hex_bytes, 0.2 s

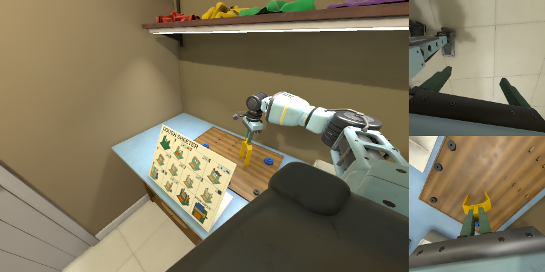R 232 440 570, 1 100 -1, -18 1 98, 10. L -256 1026 -286, 1 100 0, -83 1 -55, 110. Base. Camera 1443, 0 59 81, 100 0 0

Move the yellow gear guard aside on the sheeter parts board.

7FF8058008007FF80EFED800800800800800800000800800800
